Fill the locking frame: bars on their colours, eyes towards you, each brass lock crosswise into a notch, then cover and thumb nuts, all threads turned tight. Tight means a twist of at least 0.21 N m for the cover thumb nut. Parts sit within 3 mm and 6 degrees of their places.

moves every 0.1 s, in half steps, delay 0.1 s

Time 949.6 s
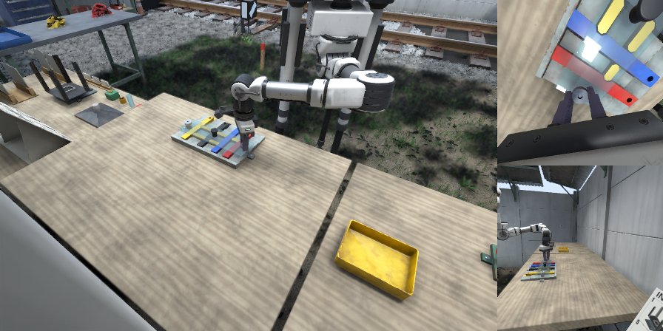C544 R497645423499600500496500600027e585579400

R500500500500612500500
R500500500499612502500
R498500499499610502500e503522497
R498500499500610500500
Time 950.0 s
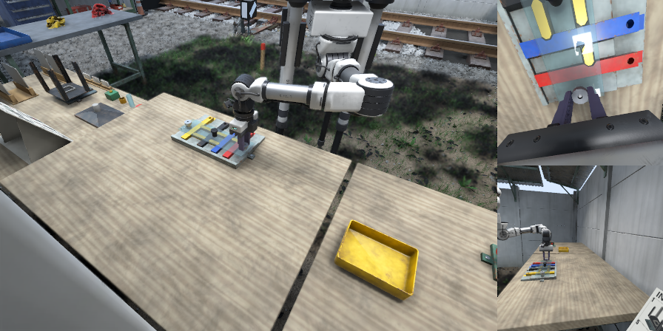C544 R497645423499600500568501573027e585582399

R498500499500610500500
R500500500500610500500
R500500500500604500500
R500500500500568500500
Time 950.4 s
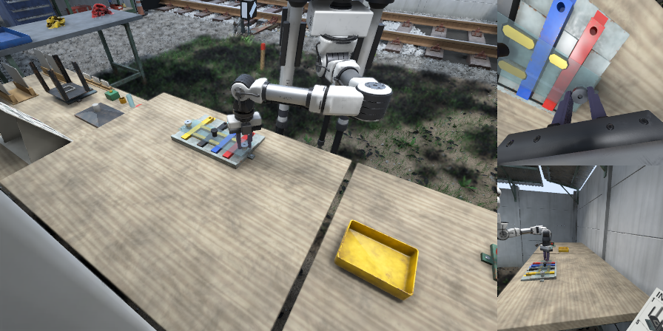C544 R497645423499600500600501505027e585585399

hold
hold
hold
R500500500500514500500
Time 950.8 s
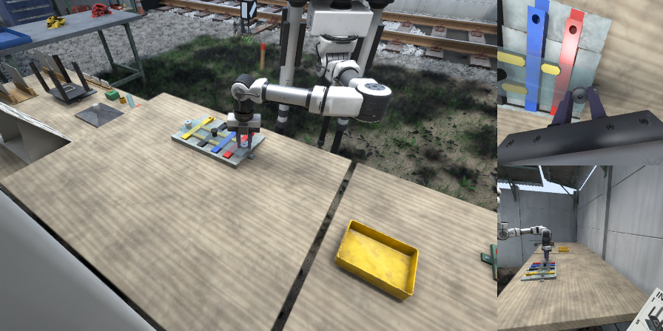C544 R497645423499600500600501493027e585585399

R500500500500526500500
R500500500500526500500
R500500500500520500500
R500500500500518500500
